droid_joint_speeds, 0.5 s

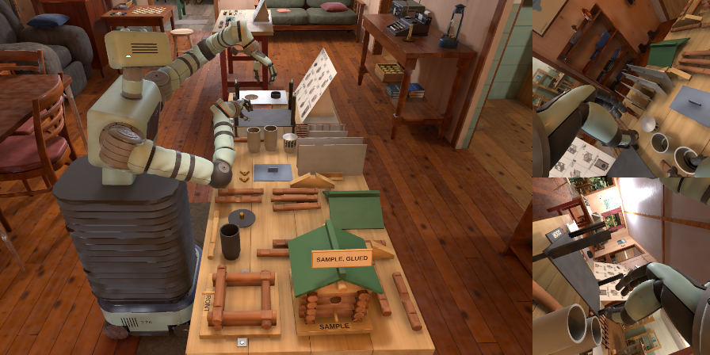R joints 78 7 -55 100 35 -63 36, 465 249 179, 52 39 -76, 12 84 52, 32, tips 13 17 104, 18 62 105, 3 62 105. L joints 98 82 -46 110 121 -103 71, 531 231 330, 0 0 -100, -96 26 0, 33, tips 13 -17 105, 18 -62 105, 4 -62 105. Torso joints 150. Base. Camera 515 -1144 836, 1 82 -58, 100 -2 0

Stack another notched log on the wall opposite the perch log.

[0.02, -0.29, -0.46, -0.66, -0.66, 0.70, 0.12, 0.60, 0.000, 0.000, 0.000, 0.000, 0.000, 0.000, 0.000, 0.000, 0.000, 0.01, -0.01, 0.00, 0.00, 0.00, -0.01, 0.01, 0.58, 0.000, 0.000, 0.000, 0.000, 0.000, 0.000, 0.000, 0.000, 0.000, -0.001, 0.000, 0.000, 0.000]
